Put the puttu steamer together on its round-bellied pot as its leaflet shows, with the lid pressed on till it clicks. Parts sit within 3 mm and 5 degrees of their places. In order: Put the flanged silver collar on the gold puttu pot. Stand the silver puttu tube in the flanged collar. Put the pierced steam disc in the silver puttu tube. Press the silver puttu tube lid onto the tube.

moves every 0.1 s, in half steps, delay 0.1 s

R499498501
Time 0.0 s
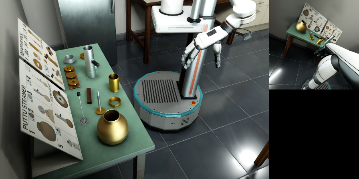C541 R583656476500600500400500497136t521485675i530648677m506649678r482650673l460647646e585544570

hold
Ri501500500m501500500r500485502l500497502
Ri503500500m502500500r501441491l502469509
Rm503500500r502417458l509424494
Ri502501500r503434425l510416453
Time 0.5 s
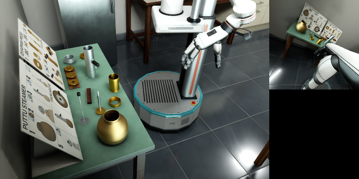C541 R583656476500600500400500497136t521485675i532648677m507649678r483603669l462623654e585544570

Rr502472437l506450436
Rr501496470l501488454
Rl500502481
Rr500500497
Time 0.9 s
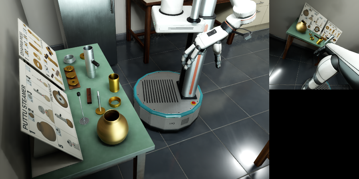C541 R583656476500600500400500497136t521484675i533648677m509649678r485557596l469554590e585544570

Rl501501496 B500503500
B499512500
B499523500
B498534500
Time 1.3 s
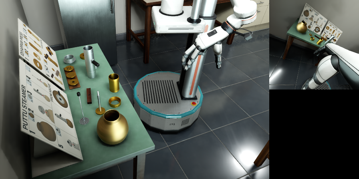C541 R583655473500600500400500497136t521484675i533648677m509649678r485557594l470555585e585544567

B498544500
B497553500
B497559500
B497562500
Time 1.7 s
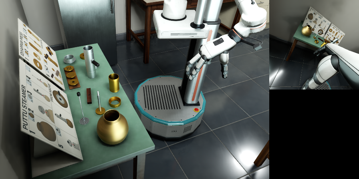C541 R585656452500600500400500497136t521484675i533648677m509649678r485557594l470555585e587545549

B496565500
B496566500
B497562500
B497558500
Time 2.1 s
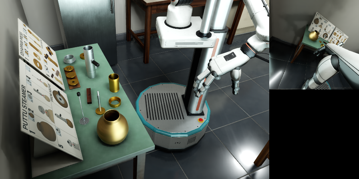C541 R587656424500600500400500497136t521484675i533648677m509649678r485557594l470555585e590544521

B497553500
B498545500
B498535500
B499525500
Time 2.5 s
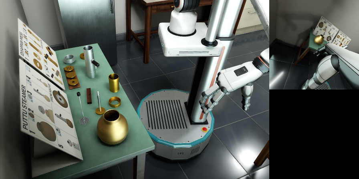C541 R589656403500600501400500497136t521484675i533648677m509649678r485557594l470555585e592544498

B499513500
hold
hold
hold
